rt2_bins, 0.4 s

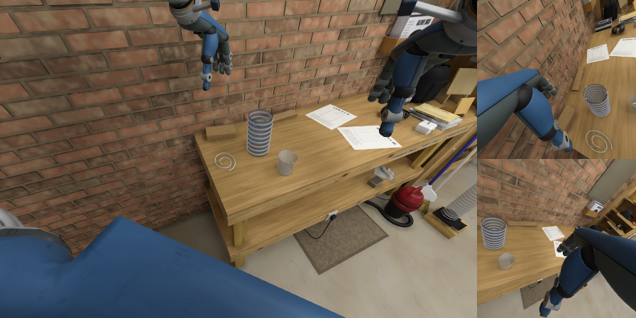R 660 -155 423, 0 0 -100, 100 0 0, 154, tips 26 -17 196, 37 167 199, 7 168 200, -22 168 194. L 750 388 408, 0 0 -100, -100 0 0, 141, tips 27 9 198, 37 -157 200, 7 -159 200, -22 -160 194. Camera 97 33 673, 67 27 -69, 38 -93 0

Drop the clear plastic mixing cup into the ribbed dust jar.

0 128 128 128 128 128 128 0 128 128 128 128 128 128 128 128 128 128 128 128 129 57 117 125 127 120 48 128 124 128 128 131 128 128 130 128 128 132 128
